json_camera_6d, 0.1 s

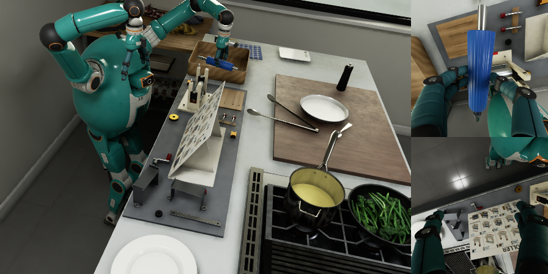R -270 -263 1368, -10 78 62, 42 -54 73, 126, tips 0 -75 146, 12 74 147, -12 74 147. L 73 -381 1816, -10 78 62, -44 53 -73, 33, tips 0 25 145, 12 -26 147, -12 -25 146. Base. Camera 1078, 10 -78 -62
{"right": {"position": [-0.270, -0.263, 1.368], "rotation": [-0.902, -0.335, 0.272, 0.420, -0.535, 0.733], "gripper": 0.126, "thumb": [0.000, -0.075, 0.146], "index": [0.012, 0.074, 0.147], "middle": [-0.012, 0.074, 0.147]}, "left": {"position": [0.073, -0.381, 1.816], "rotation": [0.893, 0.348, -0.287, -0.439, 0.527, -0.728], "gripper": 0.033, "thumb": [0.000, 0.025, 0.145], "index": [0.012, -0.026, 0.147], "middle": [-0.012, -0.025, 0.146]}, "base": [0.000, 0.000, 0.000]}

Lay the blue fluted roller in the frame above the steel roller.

{"right": {"position": [-0.270, -0.263, 1.368], "rotation": [-0.902, -0.335, 0.272, 0.420, -0.535, 0.733], "gripper": 0.126, "thumb": [0.000, -0.075, 0.146], "index": [0.012, 0.074, 0.147], "middle": [-0.012, 0.074, 0.147]}, "left": {"position": [0.063, -0.382, 1.813], "rotation": [0.807, 0.435, -0.399, -0.581, 0.466, -0.667], "gripper": 0.018, "thumb": [0.000, -0.004, 0.132], "index": [0.012, -0.001, 0.138], "middle": [-0.012, -0.003, 0.139]}, "base": [0.000, 0.000, 0.000]}
